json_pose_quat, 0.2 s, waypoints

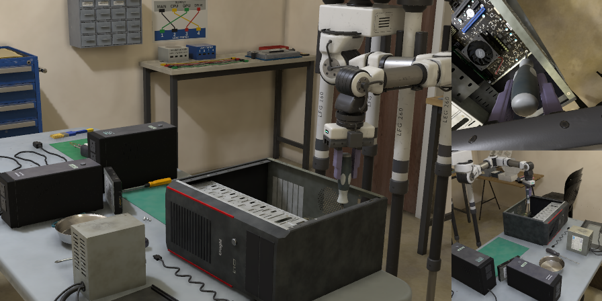R 595 312 230, 0 -2 -100, -88 47 -1, 31. Base. Camera 1837 1256 731, -64 -71 -28, -75 67 1
{"arm": {"position": [0.595, 0.312, 0.230], "rotation": [0.006, 0.512, -0.859, 0.009], "gripper": 0.031}, "base": [0.000, 0.000, 0.000]}

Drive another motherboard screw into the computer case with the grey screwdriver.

{"arm": {"position": [0.597, 0.311, 0.227], "rotation": [0.004, 0.256, -0.967, 0.008], "gripper": 0.022}}
